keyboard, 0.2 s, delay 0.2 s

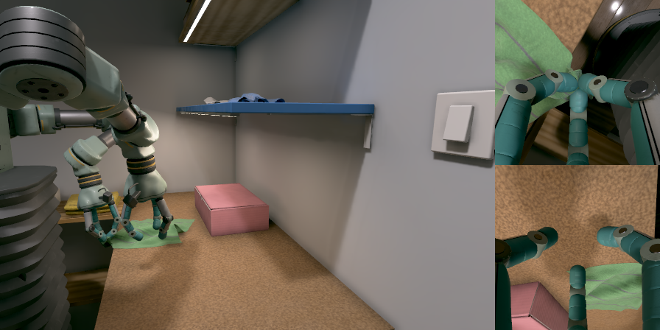R -222 279 691, 6 99 13, -86 -1 51, 44, tips 0 -30 147, 26 15 147, -26 15 147. L -403 355 832, 23 97 -9, -21 -4 -98, 1, tips 0 9 143, 7 -3 143, -8 -3 143. Base. Camera 385, 0 17 99, 100 -1 0

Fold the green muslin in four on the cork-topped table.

R> a1 f8 w37 k1 q1 j1 z2 index 1 1 0 middle -1 0 0 L> z7
